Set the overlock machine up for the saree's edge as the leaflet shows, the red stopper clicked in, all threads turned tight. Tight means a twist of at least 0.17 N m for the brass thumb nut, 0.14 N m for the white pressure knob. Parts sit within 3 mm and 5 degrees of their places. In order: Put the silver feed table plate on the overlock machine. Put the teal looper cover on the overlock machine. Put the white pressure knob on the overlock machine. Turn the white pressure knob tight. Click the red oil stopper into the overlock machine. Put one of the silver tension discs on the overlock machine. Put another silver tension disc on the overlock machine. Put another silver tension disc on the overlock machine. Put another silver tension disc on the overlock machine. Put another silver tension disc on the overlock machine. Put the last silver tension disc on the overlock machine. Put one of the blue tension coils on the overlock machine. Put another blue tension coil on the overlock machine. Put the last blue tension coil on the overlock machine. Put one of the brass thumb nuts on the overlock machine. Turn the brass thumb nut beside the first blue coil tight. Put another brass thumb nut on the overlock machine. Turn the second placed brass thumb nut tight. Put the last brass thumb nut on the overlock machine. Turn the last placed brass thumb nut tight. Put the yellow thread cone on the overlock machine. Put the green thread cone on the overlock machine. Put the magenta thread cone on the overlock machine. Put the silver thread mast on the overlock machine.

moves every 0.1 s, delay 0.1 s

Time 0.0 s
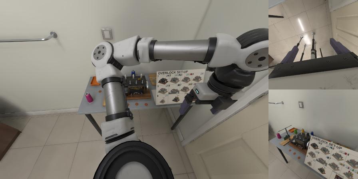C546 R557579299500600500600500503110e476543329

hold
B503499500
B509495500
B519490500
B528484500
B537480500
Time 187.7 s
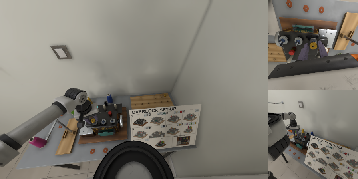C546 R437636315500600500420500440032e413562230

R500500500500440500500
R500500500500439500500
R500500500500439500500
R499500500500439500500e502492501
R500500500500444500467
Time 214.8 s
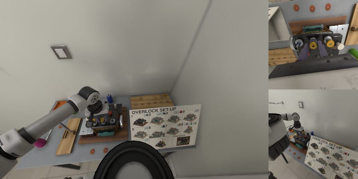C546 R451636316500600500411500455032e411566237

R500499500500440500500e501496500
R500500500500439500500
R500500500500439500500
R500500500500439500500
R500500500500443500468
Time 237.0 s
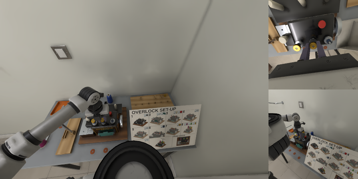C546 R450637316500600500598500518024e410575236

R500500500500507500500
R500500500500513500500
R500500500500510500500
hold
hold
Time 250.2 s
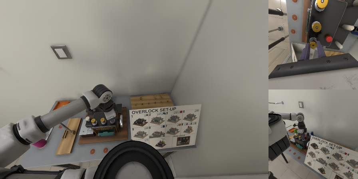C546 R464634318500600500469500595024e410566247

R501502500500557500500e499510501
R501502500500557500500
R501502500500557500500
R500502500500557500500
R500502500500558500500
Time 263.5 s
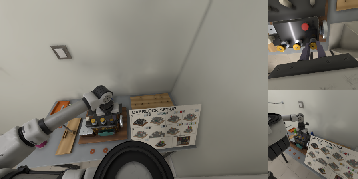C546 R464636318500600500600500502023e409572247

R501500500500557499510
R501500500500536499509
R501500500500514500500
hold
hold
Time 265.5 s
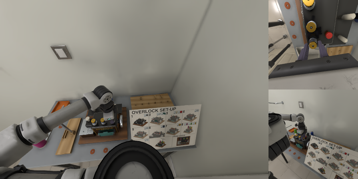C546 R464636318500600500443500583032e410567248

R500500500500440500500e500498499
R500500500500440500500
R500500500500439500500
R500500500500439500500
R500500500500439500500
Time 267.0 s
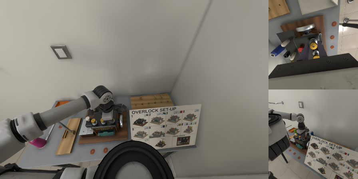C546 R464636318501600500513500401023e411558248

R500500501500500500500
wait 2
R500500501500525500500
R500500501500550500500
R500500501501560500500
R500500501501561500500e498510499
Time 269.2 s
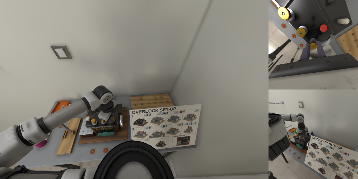C546 R464636318500600500561500579023e409569247

R502500500500561499500
R502500500500561499500
R502500500500562500500
R501500500500562500500e499507500
R501500500500557499510
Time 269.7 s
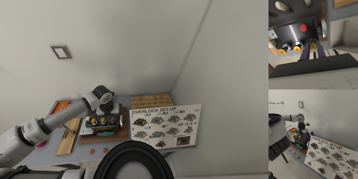C546 R464636318500600500600500490023e409572247

R501500500500536500509
R501500500500514500500
hold
hold
hold
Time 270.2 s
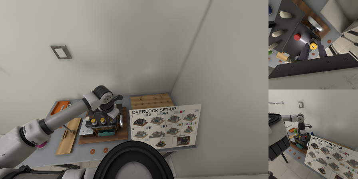C546 R464636318500600500586500449032e409572247

R500500500500495500500
R500500500500475500500
R500500500500453500500
R500500500500442500500
R500500500500439500500
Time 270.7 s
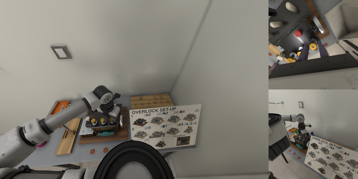C546 R464636318500600500600500493032e409571247

R500500500500439499500
R500500500500439499500e500500498
R499500500499439500500
R500500500499440500500
R500500500500440500500
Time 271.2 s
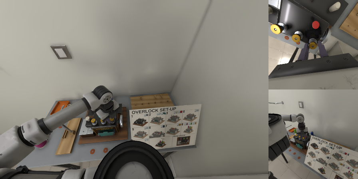C546 R464636318500600500549500587032e409569248

R500500500500439500500
R500500500500439500500
R500500500500439500500
R500500500500440500500e500498499
R500500500500440500500
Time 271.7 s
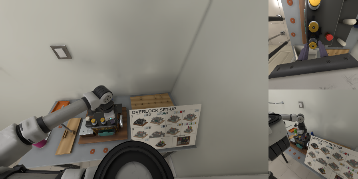C546 R464636318500600500435500576032e410566247

R500500500500439500500
R500500500500439500500
R500500500500439499500
R500500500500440500500
R500500500499440500500
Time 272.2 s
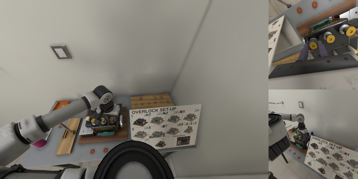C546 R464636318500600501401501485032e410563248

R500500500500439500500e501496501
R500500500500439500500
R500500499500439500500
R500500500500439500500
R500500500500444500468
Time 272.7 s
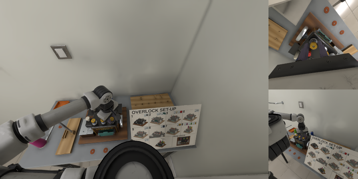C546 R464636318500600500471500404032e411560248

R500500500500465500500
R500500500500487500500
hold
hold
R500500501500500500500
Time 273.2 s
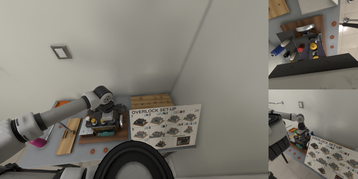C546 R464636318500600500513500401024e411558248

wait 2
R500500501500523500500
R500500501500547500500e497509498
R500500501500557500500
R500500501500558500500
R500500501500558500500
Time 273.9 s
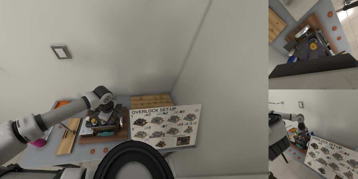C546 R464636318500600500442500418024e410561248

R500500501500558500500
R500500501500558500500
R500500501500558500500e498509500
R501500502500558500500
R501500502501558500500
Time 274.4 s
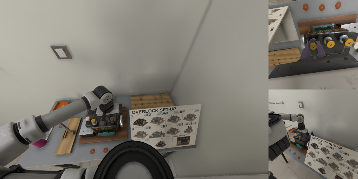C546 R464637318500600500400500499024e410565248

R501500502501558500500
R501500502501559500500
R501500502501559499500e499509499
R502500501501558499500
R502500501501558500500
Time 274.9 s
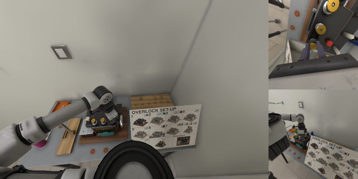C546 R464637318500600500450500587024e410568247

R502500501500558500500
R502500501500558500500
R502500501500558499500e499507500
R502500501500553499500
R501500501501548499500
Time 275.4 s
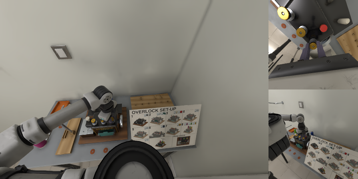C546 R464636318500600500557500582023e409569247

R501500501501546500500
R501500501501546500500
R501500501500547500500
R501500501500545500500
R501500500500532500500
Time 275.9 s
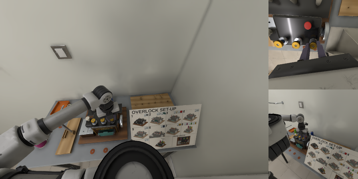C546 R464636318500600500599500516024e409570247

R501500500500518500500
R501500500500508500500
hold
hold
R501500500500501499512
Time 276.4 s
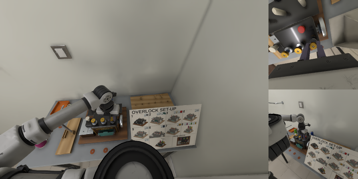C546 R464636318500600500600500500023e409570248

hold
hold
hold
hold
hold
hold
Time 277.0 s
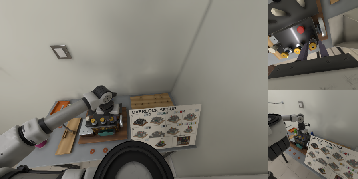C546 R464636318501600500600499499035e409571247

hold
R499489501e500498499
R496479503500499500527e501494499
R483481514500495501500
R470490526500491501500
R463498533500489500500
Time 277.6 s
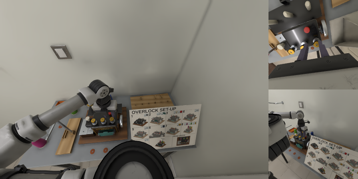C546 R458629324500600500600500506048e409568248

R460503534500488500500
R460505534500488501500
R461507535501488501500
R461510534501488501500
R460511534500488501500
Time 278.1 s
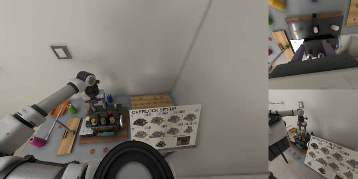C546 R434633343500600500595500530062e409570256

R460511534500488501500
R461511534501488501500
R462512534501489501500
R461513534501489501500
R461515534501488501500
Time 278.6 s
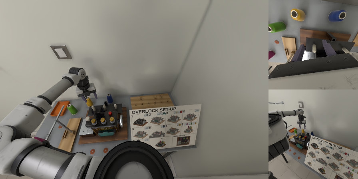C546 R416638359500600500588500548062e411574270

R463516532500488501500
R467514529500490501500
R472511525501491501500
R480509518501494501500
R487506511501496501500
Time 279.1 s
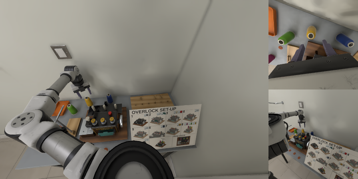C546 R400645373501600500578500562062e416579285

R493503506
hold
hold
hold
R500509499
R500518498
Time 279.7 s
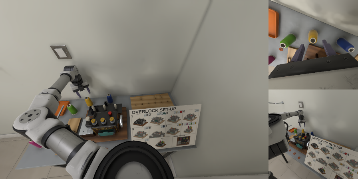C546 R398647374500600501577500563062e417580287

R500525498
R499525499
R500525500
R500524500
R500519500
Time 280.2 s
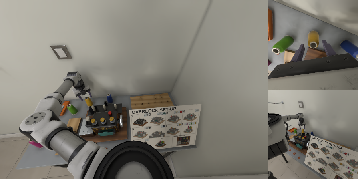C546 R398659374500600500577500564062e417587287

R500513500
R500506500
hold
hold
R500500500499500500460
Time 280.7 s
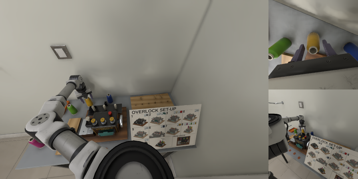C546 R398664374500600500577500564062e417589288

R500500500499500500460
R500500500500500500460
hold
R500500500500500500460
R501500500500500500490
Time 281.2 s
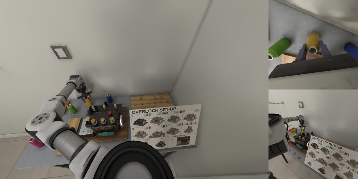C546 R398664374500600500577500564042e418589288

R501500500500500500490
R500500500500500500490
hold
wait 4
R500487500
R502473500
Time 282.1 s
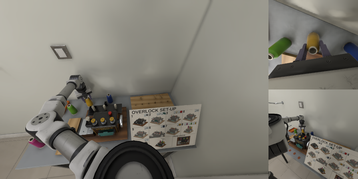C546 R398660374500600500577500564042e418588287

R509460498500503500500
R517454495500507499500
R523451493500509499500
R528454491500511500500
R534459489499512500500
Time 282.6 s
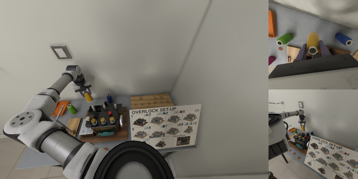C546 R409636370499600501586500551042e415575282

R539465488499512499500
R546474486500511499500e497489489
R550482484500511499500
R552486484499512499500
R552488484499512499500
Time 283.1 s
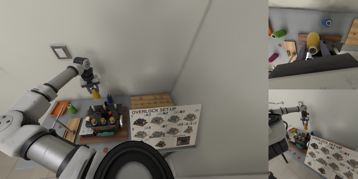C546 R431625364500600500594500534042e413568276

R553491484500511499500
R552493484500511499500
R548495485500510499500
R541497487499509500500
R530499491499507500500
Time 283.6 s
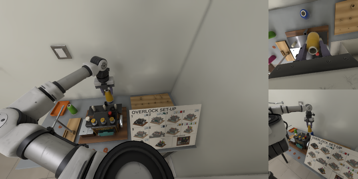C546 R459622355499600500599501514042e414565277

R520499494500504499500
R510499497500502499500
R503500499
hold
hold
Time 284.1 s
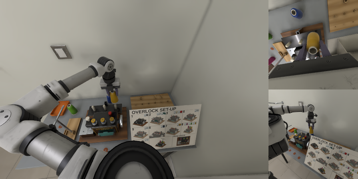C546 R462622354500600500599500511042e415565279

R501502491
R502505484
R501509485
R500513492
R500517497
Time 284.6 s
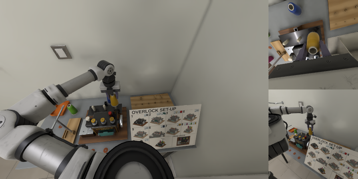C546 R463626349500600500599500511042e413566275

R501519499
R501522500
R500524500
R500520500
R500513500
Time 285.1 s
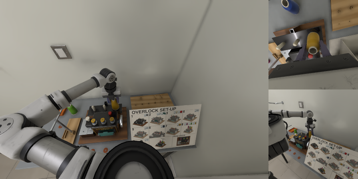C546 R463637349500600500599500511042e413572275

R500507500
R500502500
hold
hold
R500501500500500500512
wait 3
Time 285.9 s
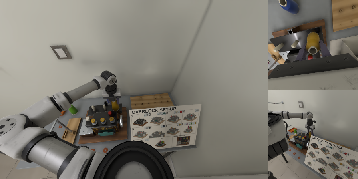C546 R463638349500600500599500511042e413573276

hold
hold
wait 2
R500488500
R498476500500499500508
R489468501500495500500
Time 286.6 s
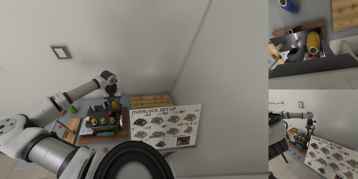C546 R463634349500600500599500512054e413570275

R478468502500490500500
R464480503500484500500
R453495503500480500500
R448504503500478500500
R448507503500477500500
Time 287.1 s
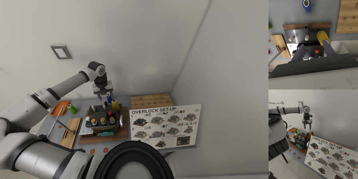C546 R446625350500600500593500537062e411566266

R448510503500477500500
R448511503500477500500
R448511503500478501500
R448511503500478501500
R449511504500477501500
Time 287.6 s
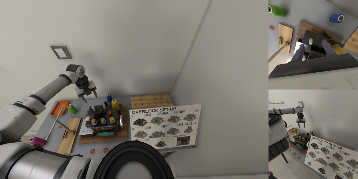C546 R418631351500600500570500572062e410569262

R449511504500477501500
R449511504501477501500
R448511503501477501500
R449514503500477501500
R452516503500478501500
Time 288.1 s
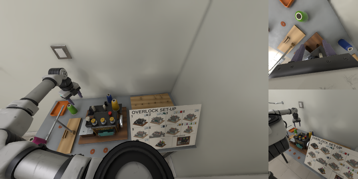C546 R391637353501600500533500594062e410573267

R458517503500480501500
R465517503500483501500
R475513503501488501500
R484509502501492501500
R493504501
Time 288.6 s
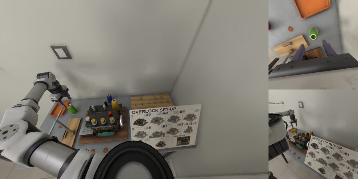C546 R371645354500600500502500600062e412579274

hold
hold
R500509501
R500518502
R501524502
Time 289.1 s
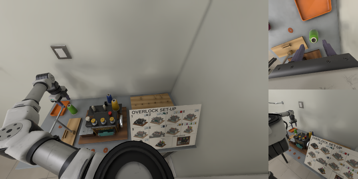C546 R371649354500600500501500600062e412581275

R501526501
R501526501
R501524500
R500519500
R499513500
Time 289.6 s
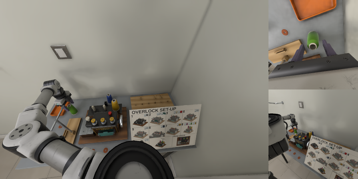C546 R371661354500600500501500600062e413587277

R500506500
hold
hold
R500500500500500500460
R500500500500500500460
R500500500500500500460
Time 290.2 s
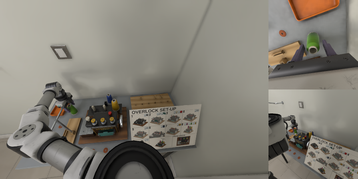C546 R371664354500600500501500600059e413588277

R500500500500500500460
R500500500500500500460
R500500500500500500490
R500500500500500500490
R500500500500500500490
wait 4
R500488500
R500474500
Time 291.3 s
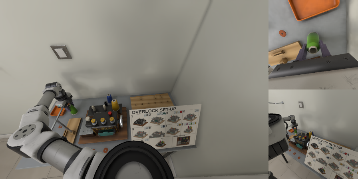C546 R371663354500600500501500600042e413587276

R499459500
R501452500500501500500
R509449500499509499500
R519453499499517499500
R533465499500524499500
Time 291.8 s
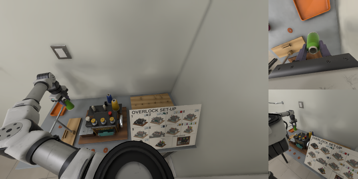C546 R374640354500600500510500599042e412574273

R544476498500527500500e496489481
R550482498499529500500
R552483498499529499500
R552483498500529499500
R552484498500528499500
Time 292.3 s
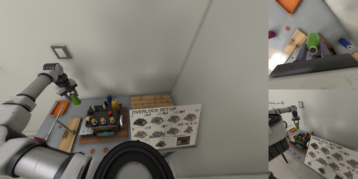C546 R398627353499600500557500582042e411568264

R553486498500528499500
R553489498499529499500
R553493498499529499500
R554496498500529499500
R549498498500526499500
